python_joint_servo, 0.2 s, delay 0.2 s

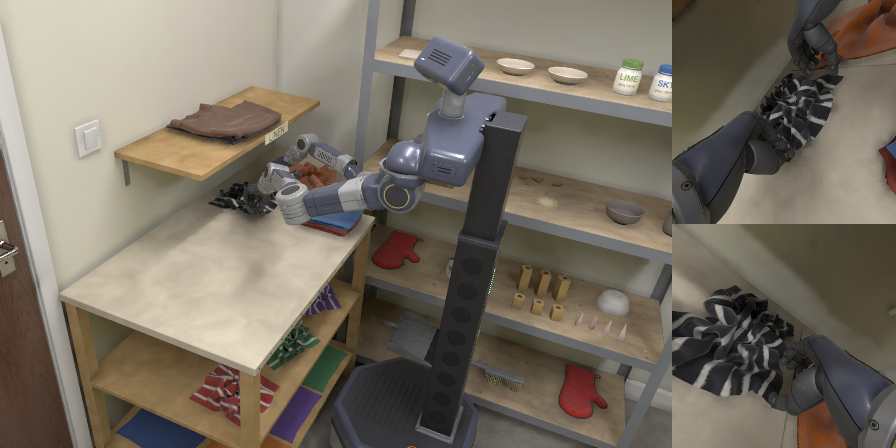R joints -8 48 29 54 -12 -59 -14, 699 -249 847, 4 0 -100, 100 -5 4, 46, tips 15 17 125, 21 77 126, 4 77 126, -13 77 122, -27 79 109. L joints 3 69 -86 50 53 -39 27, 655 -64 849, 8 -5 -100, -86 50 -10, 0, tips 12 -48 122, 21 -45 124, 2 -49 127, -12 -47 122, -28 -49 109. Torso joints 585. Base. Camera -242 1466 1837, 32 -80 -50, -91 -41 7
right.servo_j([-0.131, 0.843, 0.500, 0.935, -0.206, -1.029, -0.251])
right.gripper.move(0.046)
right.move_thumb(0.015, 0.017, 0.125)
right.move_index(0.021, 0.077, 0.126)
right.move_middle(0.004, 0.077, 0.126)
right.move_ring(-0.013, 0.077, 0.122)
right.move_little(-0.027, 0.079, 0.109)
left.servo_j([0.060, 1.202, -1.507, 0.866, 0.928, -0.684, 0.474])
left.gripper.move(0.000)
left.move_thumb(0.012, -0.048, 0.122)
left.move_index(0.021, -0.045, 0.124)
left.move_middle(0.002, -0.049, 0.127)
left.move_ring(-0.012, -0.047, 0.122)
left.move_little(-0.028, -0.049, 0.109)
torso.move(0.585)
base.move(0.000, 0.000, 0.000)

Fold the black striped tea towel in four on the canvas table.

right.servo_j([-0.121, 0.859, 0.497, 0.906, -0.214, -1.021, -0.247])
right.move_middle(0.004, 0.078, 0.126)
right.move_little(-0.027, 0.080, 0.109)
left.move_thumb(0.020, -0.077, 0.104)
left.move_index(0.018, -0.027, 0.114)
left.move_middle(0.006, -0.037, 0.119)
